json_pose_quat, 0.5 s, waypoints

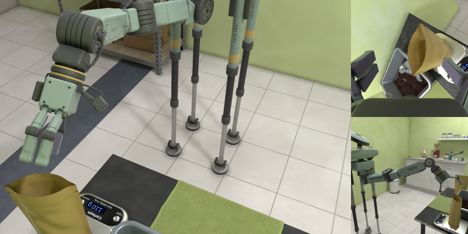R 1077 73 1039, 72 6 -69, -61 -44 -66, 120. Camera 1337 476 1514, -67 -33 -67, -45 89 0
{"arm": {"position": [1.077, 0.073, 1.039], "rotation": [0.230, -0.787, 0.478, -0.316], "gripper": 0.120}}

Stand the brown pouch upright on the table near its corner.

{"arm": {"position": [1.104, 0.075, 0.958], "rotation": [0.236, -0.786, 0.473, -0.322], "gripper": 0.110}}
